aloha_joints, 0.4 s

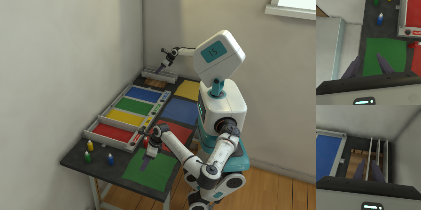R joints 68 108 -79 76 105 -47 -10, 354 -779 912, 53 -24 -82, -42 -91 0, 26. L joints 100 63 -88 119 -95 84 -134, 473 254 960, 34 -6 -94, -18 -98 0, 64. Torso joints 305. Base. Camera 454 1217 2058, -4 -80 -60, -100 5 1
[1.748, 1.091, -1.529, 2.071, -1.657, 1.467, -2.332, 0.50, 1.183, 1.893, -1.383, 1.331, 1.836, -0.814, -0.177, 0.21, 0.305, 0.000, 0.000, 0.000]

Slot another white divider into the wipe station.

[1.748, 1.091, -1.529, 2.071, -1.657, 1.467, -2.332, 0.50, 1.181, 1.879, -1.449, 1.312, 1.865, -0.748, -0.203, 0.21, 0.305, 0.000, 0.000, 0.000]
